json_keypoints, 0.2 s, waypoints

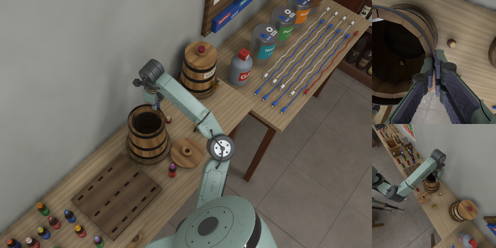R 776 -27 217, 6 -5 -100, 71 -70 8, 2. Base. Camera -23 193 1496, 46 -21 -86, -33 -94 6
{"arm": {"points": [768.1, -20.4, 336.9, 767.9, -19.3, 216.4, 783.2, -34.2, 218.1]}, "base": [0.0, 0.0, 0.000]}

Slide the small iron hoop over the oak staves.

{"arm": {"points": [758.6, -10.3, 336.7, 748.2, 0.6, 215.2, 782.0, -33.3, 218.7]}, "base": [-0.2, 0.1, 0.000]}
